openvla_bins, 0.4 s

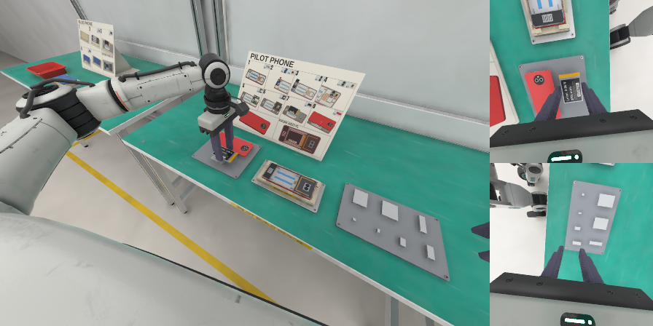R 438 145 291, 0 66 76, 51 -65 56, 40. L -70 -40 567, 0 66 75, -51 65 -56, 51. Base. Camera 463, 0 -65 -76

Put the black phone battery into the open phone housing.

128 128 128 128 128 128 79 191 143 104 128 128 128 98 128 128 128
